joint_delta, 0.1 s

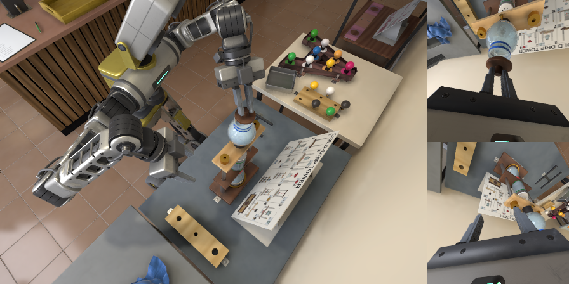R joints 134 70 -91 103 112 -96 9, 409 -301 1165, 43 26 -87, -52 86 0, 66. L joints 127 -3 -79 53 104 -85 20, 486 -118 1236, 41 -39 -82, 69 72 0, 15. Torso joints 332. Base. Camera 586 -487 1729, -23 43 -87, 90 44 -2

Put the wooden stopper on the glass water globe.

L498502499507499502504485
